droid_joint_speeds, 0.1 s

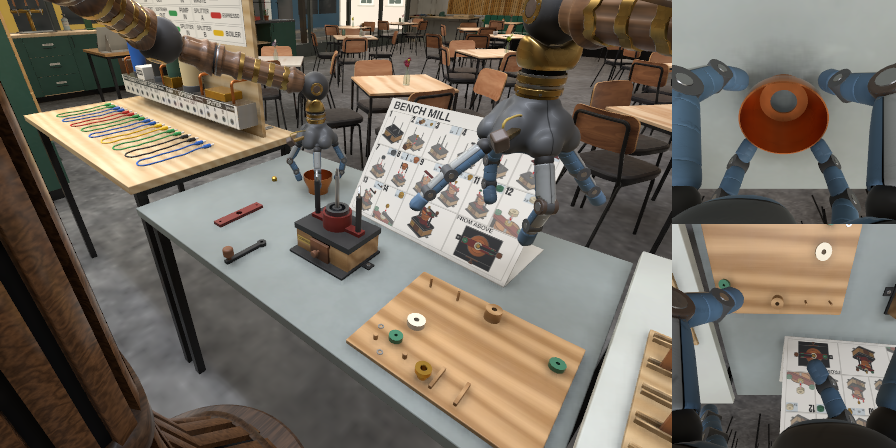R joints 79 78 -99 129 75 -90 6, 500 -369 1049, 0 0 -100, 71 71 0, 104, tips 0 -69 179, 146 0 157, 0 55 179, -146 0 158. L joints 45 67 -102 77 69 -73 -8, 737 291 836, 0 0 -100, -70 71 0, 103, tips 0 61 179, 62 0 179, 0 -62 179, -62 0 179. Torso joints 460. Base. Camera -72 -517 1343, 64 57 -52, 67 -74 0

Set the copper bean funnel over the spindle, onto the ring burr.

[0.00, 0.00, 0.00, 0.00, 0.00, 0.00, 0.00, 0.58, 0.000, 0.035, -0.005, 0.000, 0.000, 0.000, 0.000, -0.041, -0.035, 0.000, 0.000, 0.000, 0.00, 0.00, 0.00, 0.00, 0.00, 0.00, 0.00, 0.52, 0.000, -0.014, 0.000, -0.017, 0.000, 0.000, 0.000, 0.013, 0.000, 0.012, 0.000, 0.000, 0.000, 0.000, 0.000, 0.00]
